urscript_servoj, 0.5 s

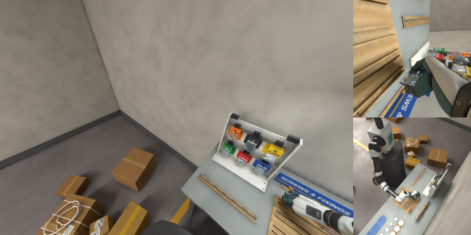R joints 10 40 66 -97 58 45, 501 -389 75, 65 -18 -74, 7 98 -18, 39, tips 16 21 124, 21 69 125, 4 80 126, -12 76 122, -28 72 110. Torso joints 439. Base. Camera 70 32 751, 72 35 -60, 43 -90 0
servoj([0.1671, 0.6996, 1.1437, -1.6985, 1.0156, 0.7812])
rq_move(152)
set_thumb([0.016, 0.021, 0.124])
set_index([0.021, 0.069, 0.125])
set_middle([0.004, 0.080, 0.126])
set_ring([-0.012, 0.076, 0.122])
set_little([-0.028, 0.072, 0.110])
set_torso([0.439])
set_base([0.000, 0.000, 0.0000])

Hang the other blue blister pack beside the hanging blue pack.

servoj([0.2292, 0.4987, 1.3621, -2.0571, 1.0793, 1.0963])
rq_move(192)
set_thumb([0.015, 0.031, 0.123])
set_middle([0.004, 0.072, 0.124])
set_ring([-0.012, 0.075, 0.122])
set_little([-0.027, 0.073, 0.110])
set_base([0.000, 0.000, -0.0003])
